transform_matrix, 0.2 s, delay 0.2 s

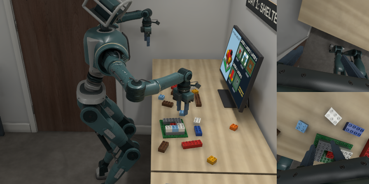R 402 -380 79, 0 -1 -100, 47 -88 1, 44. L 332 398 202, 1 0 -100, 0 -100 0, 110. Base. Camera 3 -1720 934, 11 87 -47, 99 -13 -1
right matrix: 0.884 0.468 0.004 0.402 0.468 -0.884 -0.008 -0.380 0.000 0.009 -1.000 0.079; gripper: 0.044
left matrix: 1.000 0.000 0.006 0.332 0.000 -1.000 0.003 0.398 0.006 -0.003 -1.000 0.202; gripper: 0.110
base: 0.000 0.000 0.000

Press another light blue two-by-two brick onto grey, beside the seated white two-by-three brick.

right matrix: 0.510 0.860 0.008 0.423 0.860 -0.510 -0.006 -0.314 -0.001 0.009 -1.000 0.067
left matrix: 1.000 0.000 0.006 0.332 0.000 -1.000 0.002 0.398 0.006 -0.002 -1.000 0.202
